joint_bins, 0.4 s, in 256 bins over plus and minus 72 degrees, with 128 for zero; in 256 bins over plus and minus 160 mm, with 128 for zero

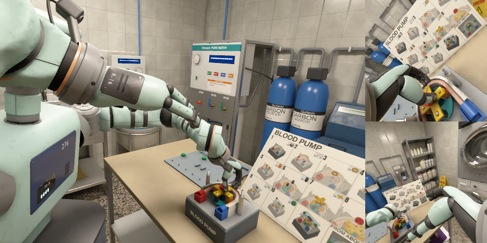R joints 79 98 -14 134 -101 78 -89, 375 -158 437, 22 80 -56, 96 -29 -4, 81, tips 13 -10 103, 18 89 104, 3 90 105. L joints 89 44 -68 97 99 -127 147, 569 123 135, 0 0 -100, -82 -57 0, 27, tips 14 -22 104, 20 -62 105, 6 -61 105. Torso joints 227. Base. Camera 402 -474 516, 1 96 -28, 100 0 5

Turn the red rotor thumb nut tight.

128 128 127 127 128 128 128 255 128 128 128 128 128 128 128 128 128 122 135 133 132 125 129 122 105 127 131 128 128 128 128 128 128 128 128 128 128 128
